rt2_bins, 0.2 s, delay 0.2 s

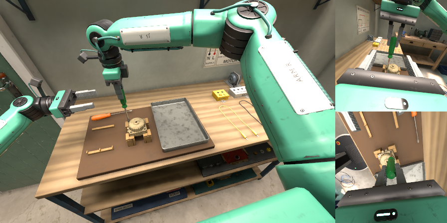R 611 42 266, 1 0 -100, 99 -13 1, 21. L 618 152 259, 0 -100 2, -100 0 0, 75. Base. Camera 136 -19 583, 71 -19 -68, -26 -97 0

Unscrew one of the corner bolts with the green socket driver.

0 128 128 128 127 127 215 255 128 128 128 128 128 128 80 128 128 128
